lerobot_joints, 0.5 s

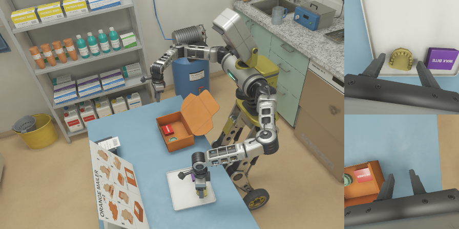R joints 89 44 -80 96 83 -93 -129, 505 -205 142, 17 0 -99, 0 -100 0, 35. L joints 92 63 -105 81 -87 77 -3, 477 414 32, 0 0 -100, -35 -94 0, 73. Torso joints 399. Base. Camera 708 1111 1165, -16 -73 -66, -95 30 -11
{"right_j1.pos": 89.0, "right_j2.pos": 44.2, "right_j3.pos": -80.2, "right_j4.pos": 95.7, "right_j5.pos": 82.5, "right_j6.pos": -93.0, "right_j7.pos": -129.3, "right_grip.pos": 32, "left_j1.pos": 92.3, "left_j2.pos": 63.1, "left_j3.pos": -105.2, "left_j4.pos": 80.9, "left_j5.pos": -86.9, "left_j6.pos": 77.1, "left_j7.pos": -3.0, "left_grip.pos": 66, "t1.pos": 398.6, "forward.pos": 0.0, "left.pos": 0.0, "turn_left.pos": 0.0}

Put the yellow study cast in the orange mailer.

{"right_j1.pos": 89.0, "right_j2.pos": 44.1, "right_j3.pos": -80.2, "right_j4.pos": 95.7, "right_j5.pos": 82.5, "right_j6.pos": -93.0, "right_j7.pos": -129.3, "right_grip.pos": 32, "left_j1.pos": 90.7, "left_j2.pos": 62.8, "left_j3.pos": -105.4, "left_j4.pos": 80.2, "left_j5.pos": -87.2, "left_j6.pos": 75.4, "left_j7.pos": -3.2, "left_grip.pos": 66, "t1.pos": 398.6, "forward.pos": -0.1, "left.pos": 0.0, "turn_left.pos": 0.0}
